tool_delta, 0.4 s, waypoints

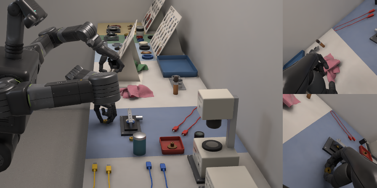R -147 718 1527, 0 100 0, 100 0 8, 11, tips 15 32 124, 23 58 125, 6 57 125, -10 40 62, -21 40 56. L -138 606 1790, 0 100 0, -100 0 -8, 22, tips 16 -21 107, 16 -73 108, 6 -43 74, -10 -40 66, -21 -39 59. Base. Camera 733, 0 37 93, 100 0 0

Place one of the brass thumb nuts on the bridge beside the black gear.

R500500482500500500489t501516495i498492497m500492497r500500497l500501497 L500500500500500500501t500500500i500500500m501500500r500500500l500500499 B500500500
